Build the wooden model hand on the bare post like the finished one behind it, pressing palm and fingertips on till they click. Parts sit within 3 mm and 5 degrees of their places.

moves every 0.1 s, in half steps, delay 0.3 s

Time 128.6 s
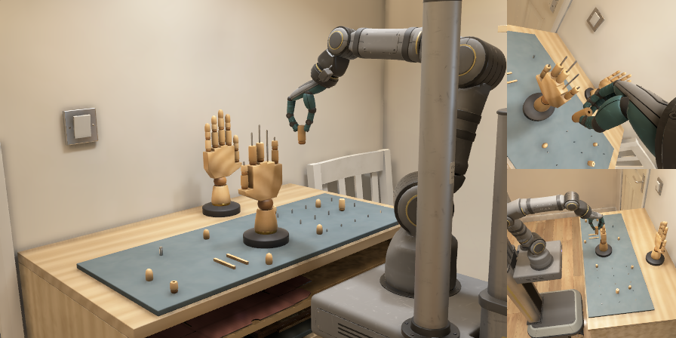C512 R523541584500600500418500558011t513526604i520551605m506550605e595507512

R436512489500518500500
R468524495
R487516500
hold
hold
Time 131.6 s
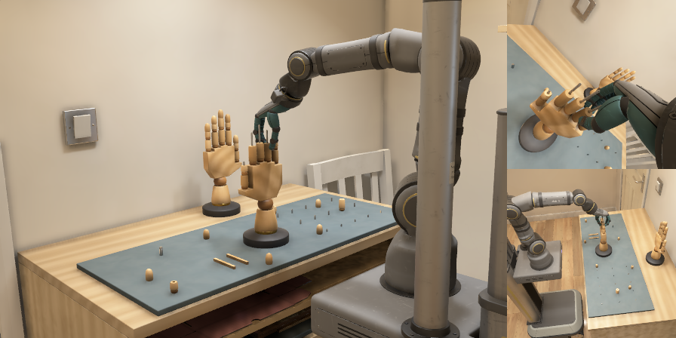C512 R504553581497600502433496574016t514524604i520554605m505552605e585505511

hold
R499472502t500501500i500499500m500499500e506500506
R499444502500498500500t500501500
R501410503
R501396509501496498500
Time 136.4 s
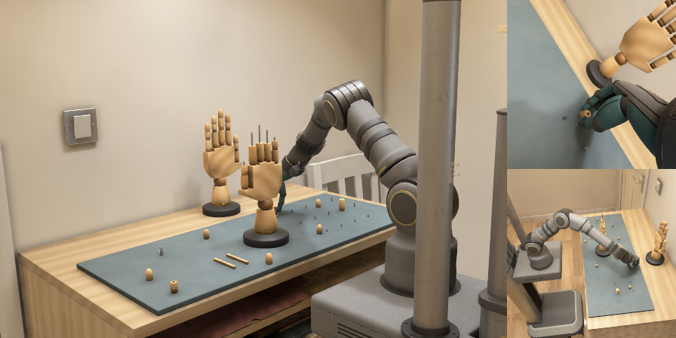C512 R508605633499600501413499550010t513525605i520548606m506548605e546528552

R499440496500504500500m500496498
R498408487500506500500
R498388476500508500500
R491378463500510500500
R491376453500512500500e512452432
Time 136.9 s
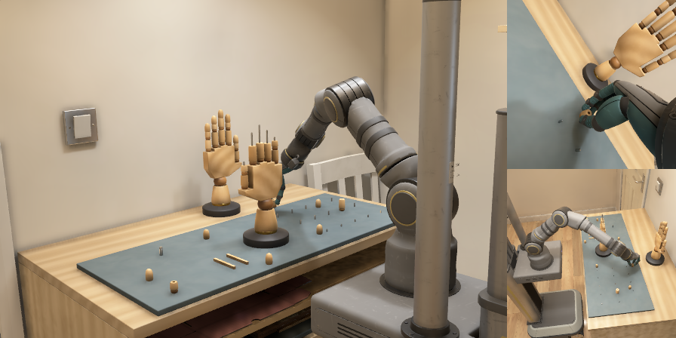C512 R507599633499600501414499551008t513527604i520547606m505549605e547526550

R489380444500512500500
R489384437500512500500
R488386437500512500500t500509498i499495498
R488386435500510500500t501510497m500495498
R486384436499510502500i499494497
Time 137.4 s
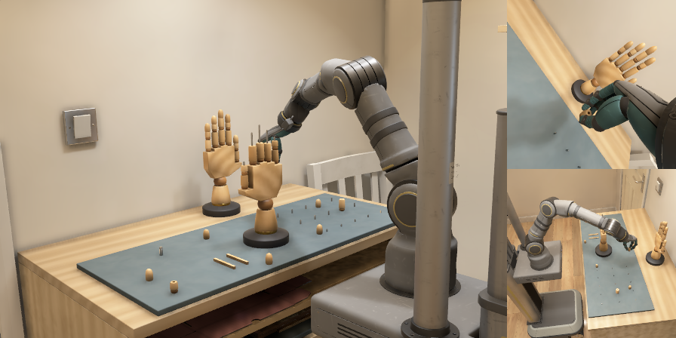C512 R505571623499600501419499558008t513527604i520547606m505549605e550515537

R486386434497512501500i499495498
R486392430498512499500
R484402421500512500500
R482424403500512500500
R478448389499514502500
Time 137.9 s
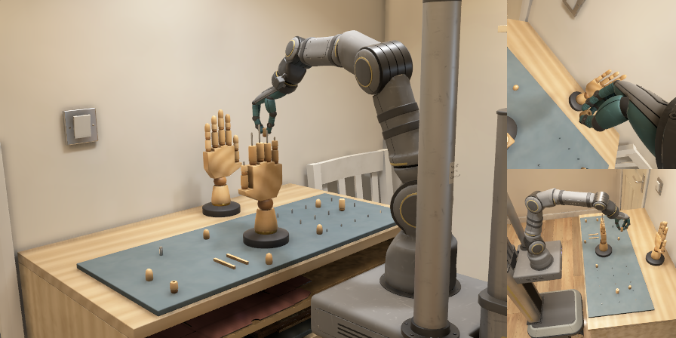C512 R502545608499600501424498565007t513528604i520546605m505549605e558508524

R476476378500514500500
R476496382500512500500
R481516407500508500500
R489526439500506500500
R493524470
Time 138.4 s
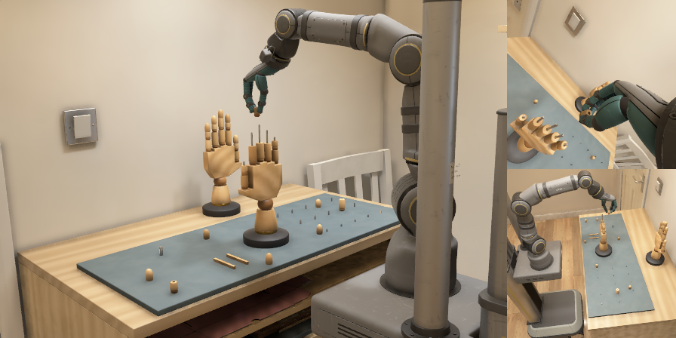C512 R498532584499600502431498572007t513528604i521546605m505549605e574505516

Rt500506498i499497499m500496499
hold
hold
hold
hold
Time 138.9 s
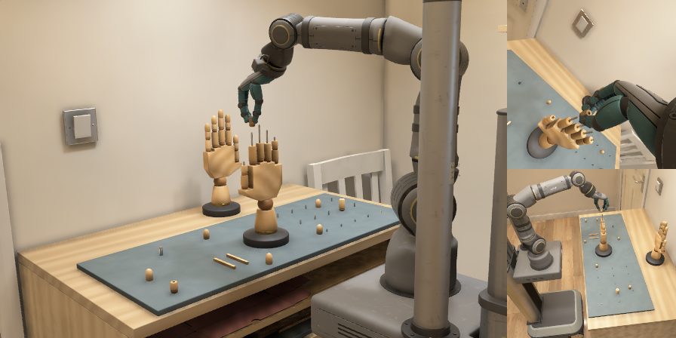C512 R495536573499600502434497575008t513527604i520546605m505549605e582505514

hold
hold
R501502504
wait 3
R498510499502500501500
R496520499504500501500
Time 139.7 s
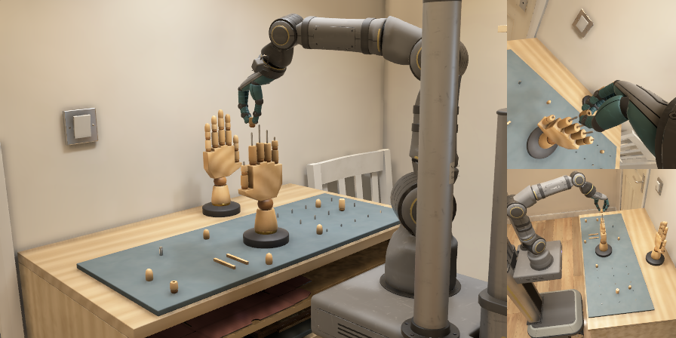C512 R496536573499600502434498575008t513527604i520546605m506549606e581505514

R498528499
R499534502t500505498i499498499m500497498
R501540503t500502500i500499500m500499500
R499544502t500499500i500501500m500501500
R499532502t500499500i500501500m500502500
Rt500498500i500502500m500502500
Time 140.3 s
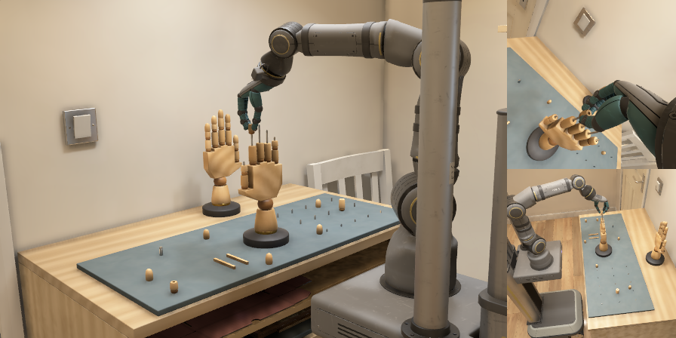C512 R495541573498600504434496575008t513527604i520546605m506549605e583505514

Rt500498500i500503500m500503500
Rt500495500i500507500m500507500
Rt500493500i500511500m500509500
Rt500495500m500507500
Rt500498500
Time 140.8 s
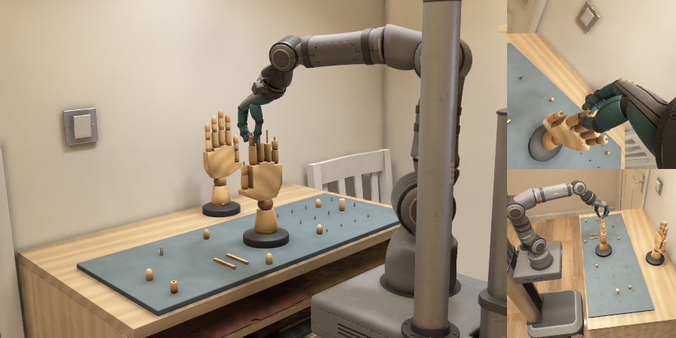C512 R495547573498600504434496575013t513524604i521549606m506551606e583505514

hold
R499482497
R496456492i499500500
R480448466500498500500
R460460432500494500500
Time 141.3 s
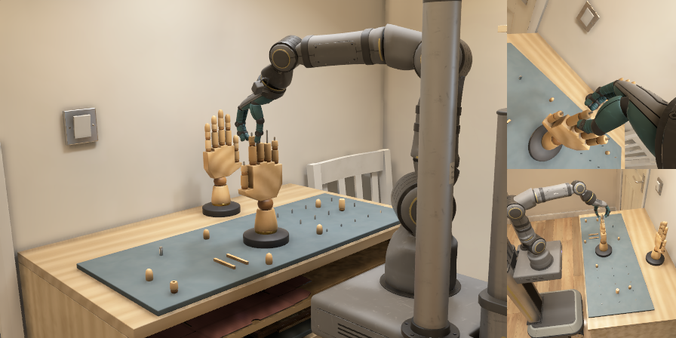C512 R495547573498600504434496575028t513519604i521559606m506560606e583505514

R443490405500490500500
R440518397498490499500
R444550403498490499500
R450572411498490499500
R453586419498490499500
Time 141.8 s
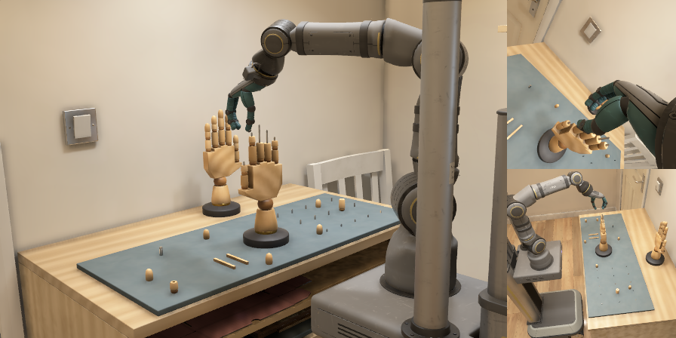C512 R489539562498600504431496573028t513519604i520560606m506560606e581505513

R453590421498490499500
R453592421498490499500
R455590421498490499500
R455590421498488499500
R457590422496490499500
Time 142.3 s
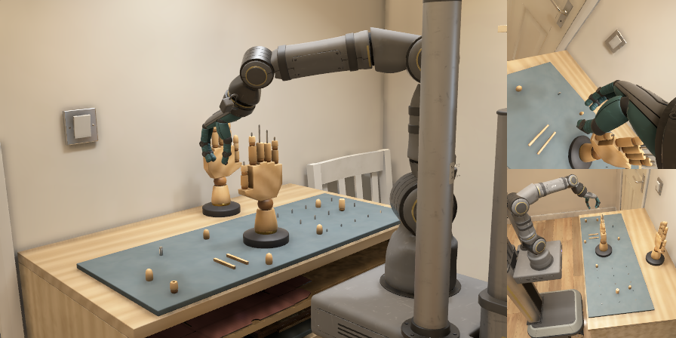C512 R477555541499600503426497567028t513519604i520560606m506560606e576504512

R455590421496490499500
R455590421498490499500
R455590421497490501500e430518476
R456590424497490501500e428522469
R465582440497492501500
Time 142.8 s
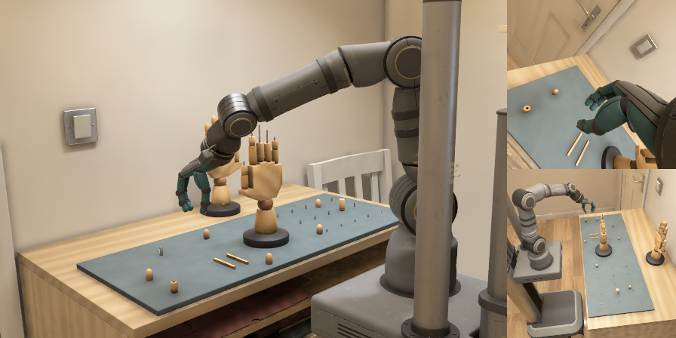C512 R466575523500600501421499561028t513519604i520560606m506560606e564505510

R479570463500494500500
R491546484500496500500
hold
R500504500
hold
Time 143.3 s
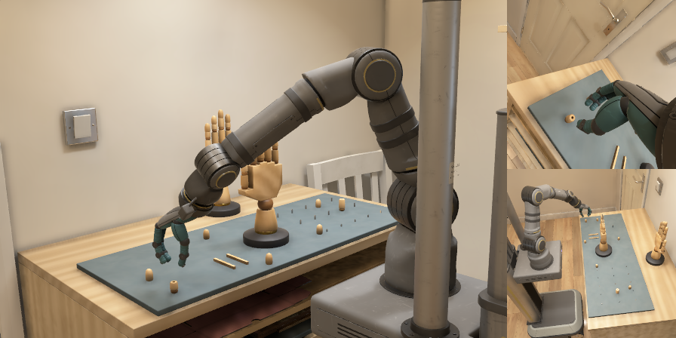C512 R458595507500600501417500556028t513519604i520560606m506560606e549510504

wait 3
R501498503
hold
hold
R503512503
R504528506t500503500i500496500m500496500
R504538506498500499500t500505500i500494500m500494500
R503536505
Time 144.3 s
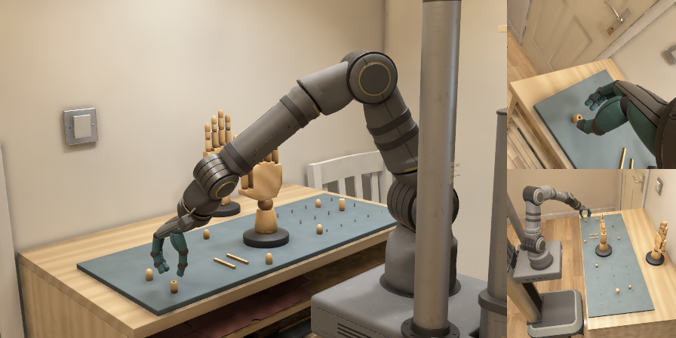C512 R457598507500600501416500555028t513519604i520560606m506560606e547511504

R501524504t500504500i500494500m500494500
R501510503t500504500i500494500m500494500
Rt500504500i500494500m500494500
Rt500504500i500494499m500494499
Rt499500500i500494499m500494499
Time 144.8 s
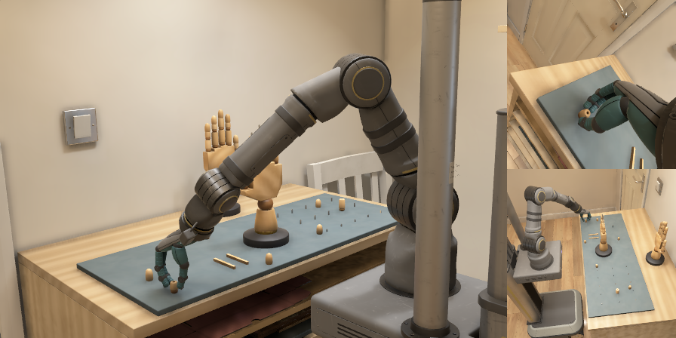C512 R458605507500600500416500555016t513524604i520553606m506553606e545512503

Rt500503499i500498499m500498499
Rt501508498i499498499m499498499
Rt501513496i499497499m499497498
Rt501513496
R501496503i499494498m500495498
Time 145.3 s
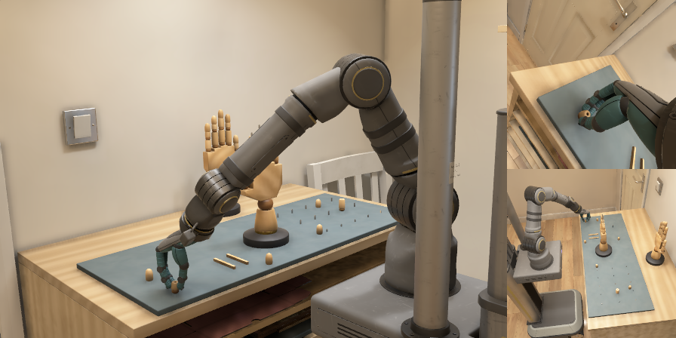C512 R458605507500600500416500555010t513525605i520547605m506548606e545512503

R503472505t501510497i499493497
R506442508500502500500i498492497
R513410519499504502500
R519392532500506500500
R528388548500508500500
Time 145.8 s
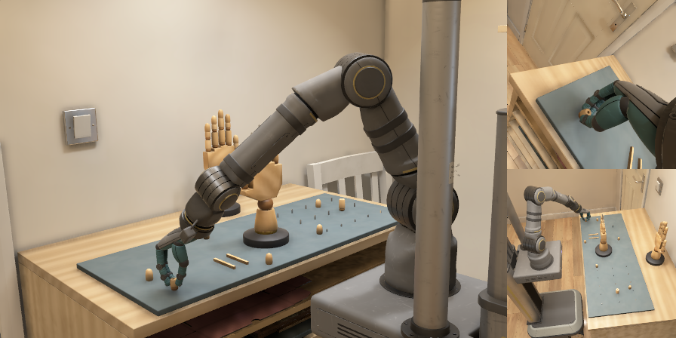C512 R458601508500600500417500555007t513528604i521548605m505548605e547511504

R537392559500508500500
R543396567500508500500
R544398570500508500500
R543400572501508498500
R543400572501508498500
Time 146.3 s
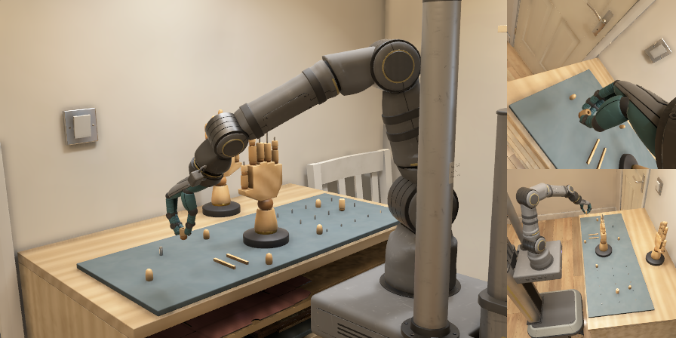C512 R463579516499600500419500559007t513528604i520548605m505548605e559506508

R543400572501508498500
R543400572500508500500
R543400572500508500500
R545400572500508500500
R547406575500508500500
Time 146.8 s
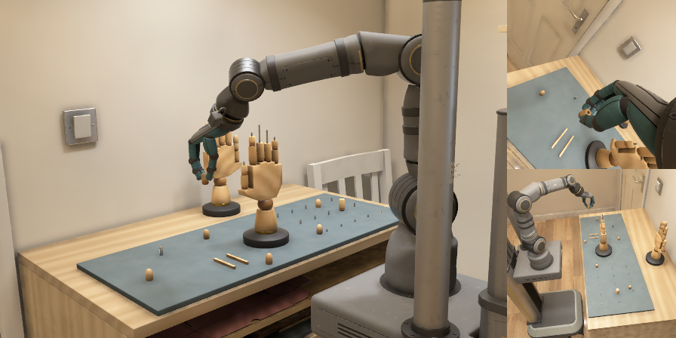C512 R473556532500600500423500564007t513528604i520548605m505548605e573504512

R550414582501508498500
R555430592501508498500
R562446599500508500500
R566470606500508500500
R569486610500508500500e515502511
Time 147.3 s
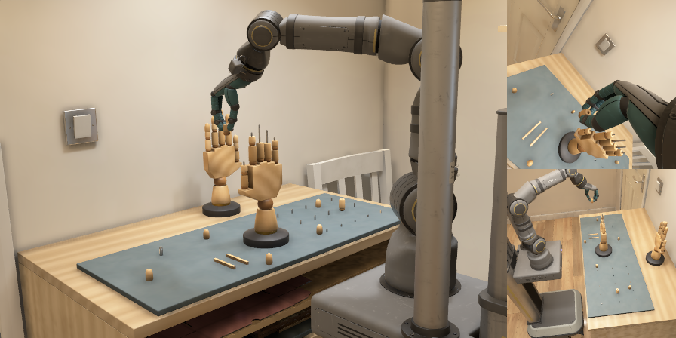C512 R484534549500600500427500569007t513528604i520548605m505548605e579504513

R567502609502508501500
R562512603502508501500
R547530575
R527540545501504498500
R511534518
